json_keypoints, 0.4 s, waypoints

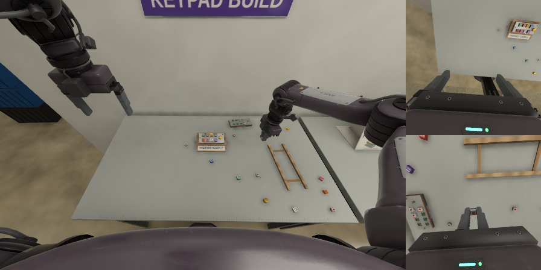R 577 -326 116, -1 1 -100, -99 -12 1, 15. L 432 275 431, 0 0 -100, 0 -100 0, 110. Base. Head 0 51. Camera 133 0 694, 62 0 -78, 0 -100 0
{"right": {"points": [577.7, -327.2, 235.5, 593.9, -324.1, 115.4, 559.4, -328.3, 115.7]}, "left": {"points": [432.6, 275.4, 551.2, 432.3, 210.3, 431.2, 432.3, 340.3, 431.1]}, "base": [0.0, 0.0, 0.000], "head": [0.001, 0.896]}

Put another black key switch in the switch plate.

{"right": {"points": [587.2, -334.5, 235.6, 597.1, -332.5, 115.6, 577.2, -334.4, 115.6]}, "left": {"points": [431.9, 275.3, 551.4, 431.7, 210.1, 431.5, 431.7, 340.1, 431.3]}}
